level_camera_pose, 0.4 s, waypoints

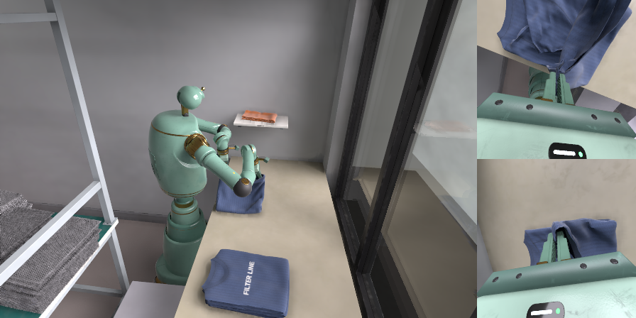R 135 887 1457, 37 90 24, -3 26 -96, 6. L -68 872 1500, 14 99 3, 4 3 -100, 6. Base. Camera 1877, 0 47 88, 100 -1 0
R534722614537590524497526404006 L483718625514599503504503400006 B500500500

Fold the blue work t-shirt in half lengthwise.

R535726623537591520496523403007 L484722633516599502508501400007
